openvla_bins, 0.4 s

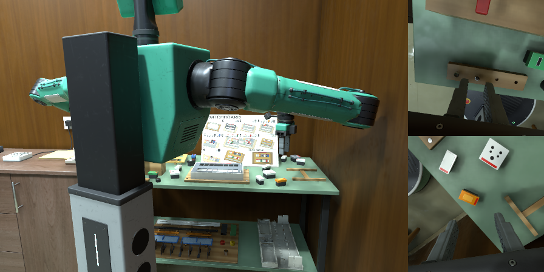R 350 62 1205, 1 98 19, 59 -16 79, 52. L -349 153 1303, 1 98 19, 99 2 -15, 23. Base. Camera 459, -2 -98 -20

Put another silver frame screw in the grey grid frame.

128 128 128 128 128 128 121 127 130 128 128 128 128 53 128 128 128
